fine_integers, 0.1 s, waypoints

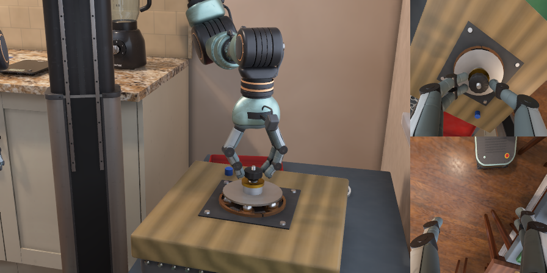R 478 -197 206, 0 0 -100, 0 100 0, 126, tips 0 -75 146, 12 74 147, -12 74 147. L 508 346 173, 0 0 -100, 8 -100 0, 37, tips 0 27 146, 12 -26 146, -12 -26 146. Base. Camera 1406 94 561, -93 16 -33, 17 99 1
47846,-19706,20577,-2,-31397,12,12610,0,-7488,14559,1152,7362,14675,-1152,7362,14675,50824,34638,17263,-31380,-1235,19,3650,0,2733,14563,1152,-2626,14633,-1151,-2629,14622,0,0,0

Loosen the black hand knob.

47828,-19762,20582,-1,-31407,3,12610,0,-7487,14560,1152,7360,14675,-1151,7360,14675,50814,34615,17287,-30630,6946,26,3672,0,2729,14581,1152,-2656,14627,-1152,-2618,14616,21,49,-7
